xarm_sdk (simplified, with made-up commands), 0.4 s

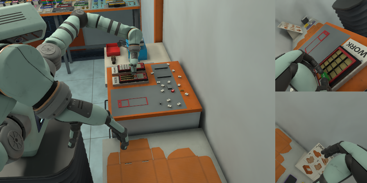R 364 -375 1307, 0 0 -100, 100 0 0, 81, tips 13 -10 103, 18 89 104, 3 90 105. L 418 412 958, -9 -1 -100, -12 99 0, 5, tips 14 -25 91, 15 -49 92, 6 -37 58. Base. Camera 447 -695 1666, 0 80 -60, 100 -2 -4
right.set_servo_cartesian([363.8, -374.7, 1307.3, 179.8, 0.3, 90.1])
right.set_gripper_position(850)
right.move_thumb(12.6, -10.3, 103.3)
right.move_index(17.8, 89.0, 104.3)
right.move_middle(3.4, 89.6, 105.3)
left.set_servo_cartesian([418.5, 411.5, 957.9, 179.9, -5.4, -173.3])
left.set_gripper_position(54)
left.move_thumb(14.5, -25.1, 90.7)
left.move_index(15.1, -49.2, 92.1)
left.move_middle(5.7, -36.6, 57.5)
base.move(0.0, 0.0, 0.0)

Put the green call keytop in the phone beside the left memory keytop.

right.set_servo_cartesian([363.9, -374.9, 1307.3, 179.8, 0.2, 90.2])
left.set_servo_cartesian([418.3, 410.6, 954.3, 179.9, -5.5, -172.3])
left.set_gripper_position(0)
left.move_thumb(14.6, -28.1, 89.5)
left.move_index(15.1, -46.3, 90.8)
left.move_middle(5.7, -36.6, 57.4)
base.move(0.0, -0.2, 0.0)
